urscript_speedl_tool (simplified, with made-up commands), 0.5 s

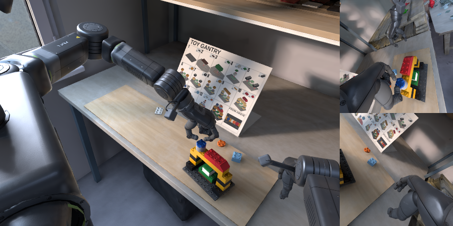R 338 617 416, -1 100 0, 38 0 92, 54, tips 14 12 124, 23 80 125, 6 81 125, -10 40 66, -22 39 59. L 101 563 549, 0 100 0, -99 0 16, 7, tips 17 -32 105, 18 -63 107, 7 -44 67, -10 -41 60, -22 -40 54. Base. Camera 705, 0 63 78, 100 0 0

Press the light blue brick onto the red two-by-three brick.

right: speedl(in_tool([0.180, 0.152, 0.025, 0.00, 0.00, 0.00]), a=5)
right: rq_move(113)
right: set_thumb([0.000, 0.000, 0.000])
right: set_index([0.000, 0.000, 0.000])
right: set_middle([0.000, 0.000, 0.000])
right: set_ring([0.000, 0.000, 0.000])
right: set_little([0.000, 0.000, 0.000])
left: speedl(in_tool([-0.174, 0.119, 0.048, -0.01, 0.00, 0.02]), a=5)
left: rq_move(187)
left: set_thumb([0.002, 0.007, -0.001])
left: set_index([-0.001, -0.008, 0.000])
left: set_middle([0.000, -0.004, 0.010])
left: set_ring([0.000, 0.000, 0.004])
left: set_little([0.002, 0.003, 0.009])
set_base([0.000, 0.000, 0.000])
